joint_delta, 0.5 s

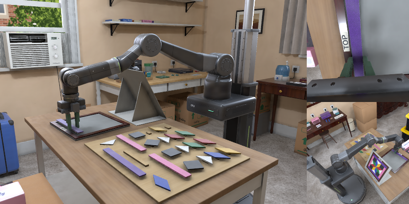R joints 10 82 21 0 77 75, 796 -202 35, -1 0 -100, -100 -8 1, 25. Torso joints 534. Base. Camera 1174 888 428, -59 -77 -25, -80 60 0

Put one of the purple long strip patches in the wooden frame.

R499514483500503501494 B500500500
